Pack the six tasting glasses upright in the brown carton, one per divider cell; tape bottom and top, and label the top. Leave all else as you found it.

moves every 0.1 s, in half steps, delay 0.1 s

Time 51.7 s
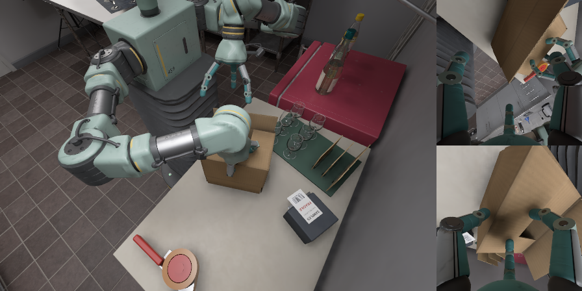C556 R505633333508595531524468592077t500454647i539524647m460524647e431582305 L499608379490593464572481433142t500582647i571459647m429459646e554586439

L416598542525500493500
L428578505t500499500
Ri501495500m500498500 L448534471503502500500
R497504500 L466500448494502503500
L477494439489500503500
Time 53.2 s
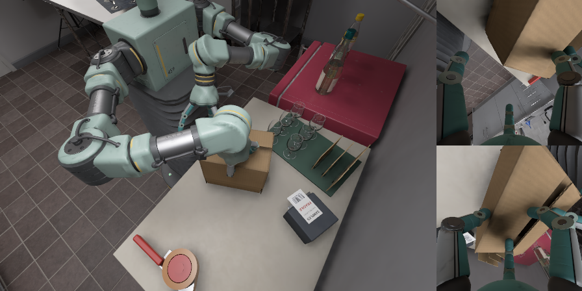C556 R505633333508595530524469592074t500455647i540520647m461523647e431582305 L479634363490590458573478435142t500584646i571459647m429459646e542604420

hold
Rt500501499 Lt500498501
R500498503i501502500 Lt500497501
Ri500501500 L499502501
Lt500497501
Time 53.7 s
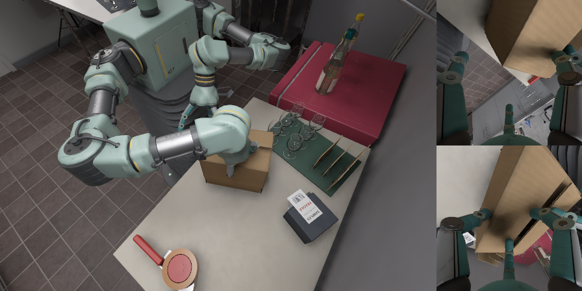C556 R505633333508595530524469592076t500456646i540525647m461523647e431582305 L479634363490590458573478435142t500584646i571459647m429459646e542604420

Ri500499500 L499502501
Rt500501500i499499499 Lt500496502
R500498503t500501500i499498499m499500500
Rt500500501i499498499 Lt500496502
Ri500498500 Lt500496502
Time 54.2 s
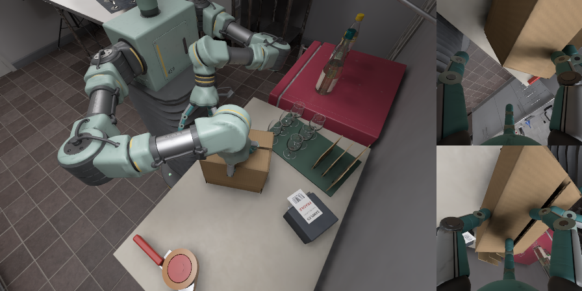C556 R505633333508595530524469592075t500455646i540524646m461522647e431582305 L479634363490590458573478435142t500583646i571459647m429459646e542604420

Rm499501500
Rt500496499i503500500m495503500 L499504501
Rt500486499i512505500m486508500 L494512492501498501500t500496501
Rt500483499i516508500m483510499 L489524482501494501500
Rt500489500i517508500m490506500 L489530482t500496501
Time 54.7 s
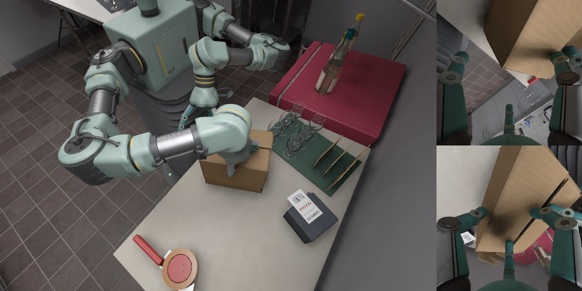C556 R506633333508595530524469592090t500446646i544526646m453527647e431581305 L479635362491590458573478436142t500582647i571459647m429459646e541604420

R494496497t500497500i512506499m497502500 L491528489t500497501e493516496
R489476476i504503499m501499500 L497524497e502506504
R476456452499502501500 L499520501e503504506
R451460429496506502500m501499500 L500518503506500505500t500494503e506506508
R424478417494510503500i497499500 Lt500492503e505510507
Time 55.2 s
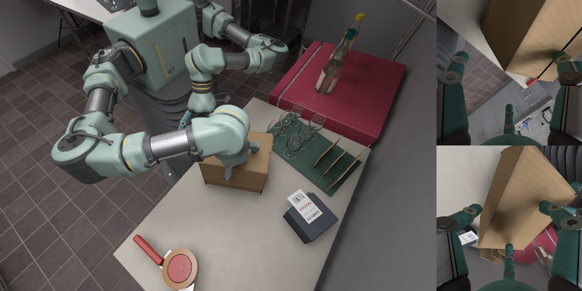C556 R503629328508595530525469592108t500440646i556532646m447530646e430580305 L477639360493589456574475438142t500585645i571459647m429459646e540605418

R404502416492514503500 Lt500491504
R392518416492516503500i496498501 Lt500489504
R391522418490516505500 L503512503509500505500
R390526419492516506500 Lt500487505
R391526420490514505500 Lt500487505
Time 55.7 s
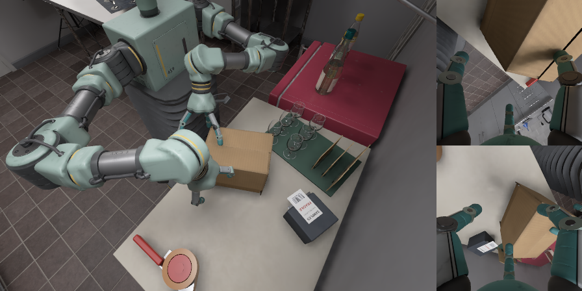C556 R483631310508597524535475590105t500440646i552530647m448530646e410579302 L477639359494589455574474438142t500586645i571459647m429459646e540604419

R391526420490516505500 Lt500487505
R390524419490516505500 Lt500486505
R388526421490516505500 Lt500486505
R390526419490516505500 Lt500485505
R390526419490516505500
